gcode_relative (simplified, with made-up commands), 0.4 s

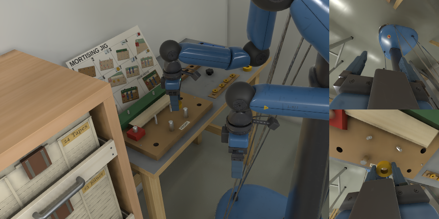R 385 -82 903, 0 -1 -100, 9 -100 1, 43. L 139 216 925, 0 0 -100, 0 -100 0, 94. Base. Camera 126 881 1596, 25 -77 -58, -97 -23 -11

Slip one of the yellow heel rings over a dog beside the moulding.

T1 G91 G1 X8.6 Y56.8 Z-10.5 A0.0 B0.0 C0.0 S33.2
